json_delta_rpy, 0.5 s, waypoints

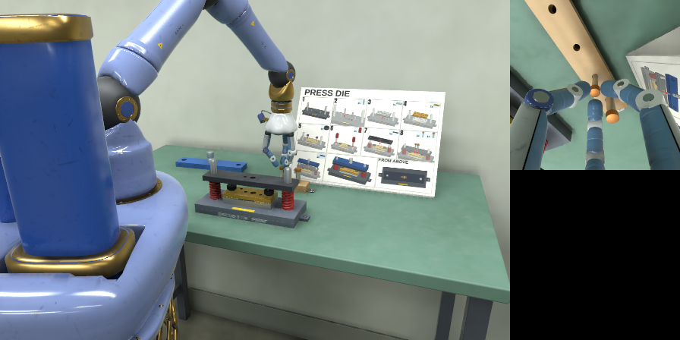R 434 -335 80, 0 1 -100, 17 -99 -1, 14, tips 0 -14 147, 14 8 147, -13 8 147. Base. Camera -707 -299 469, 94 3 -34, 3 -100 -3

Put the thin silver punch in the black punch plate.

{"arm": {"position": {"x": 0.1, "y": -0.1, "z": -4.2}, "rotation": {"roll": -0.1, "pitch": -0.1, "yaw": 0.0}, "grip": 0.00, "thumb": {"thumb_x": 0.0, "thumb_y": 8.5, "thumb_z": -4.0}, "index": {"index_x": -10.4, "index_y": -6.7, "index_z": -5.5}, "middle": {"middle_x": 10.4, "middle_y": -6.8, "middle_z": -5.5}}}
